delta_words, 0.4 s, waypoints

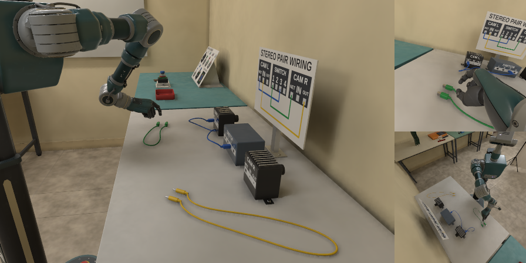R -206 401 1173, 27 84 46, 96 -29 -3, 0, tips 18 53 120, 21 86 125, 5 40 64, -10 38 59, -21 38 54. Base. Camera 463, 0 37 93, 100 0 0

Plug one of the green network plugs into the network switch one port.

R left 3 down 30 away 23 cw 7t500500500i500501501m500500500r499500501l501500501 B500500500
